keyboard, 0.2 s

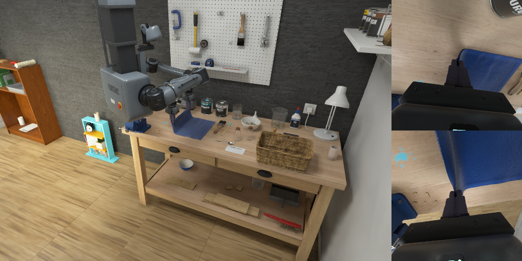R -173 835 1610, 0 100 0, 91 -1 -42, 4. L -59 836 1858, 1 100 -1, 91 -1 -42, 4. Base. Camera 1812, 0 50 87, 100 0 0

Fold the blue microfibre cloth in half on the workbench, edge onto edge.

R> x4 L> x4 B 2 -5 0.0
